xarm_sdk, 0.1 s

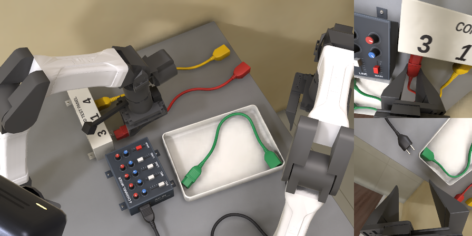R 400 -292 118, -1 2 -100, -3 100 2, 75. L 317 117 32, 4 -4 -100, 70 71 0, 25. Camera -198 -225 1120, 46 19 -87, 33 -94 -3
right.set_servo_cartesian([400.0, -292.4, 118.2, 178.9, -0.6, -178.4])
right.set_gripper_position(850)
left.set_servo_cartesian([317.0, 117.2, 31.5, 179.8, 3.2, 135.2])
left.set_gripper_position(278)

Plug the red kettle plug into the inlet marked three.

left.set_servo_cartesian([315.4, 118.9, 31.4, 179.9, 2.8, 135.5])
left.set_gripper_position(165)
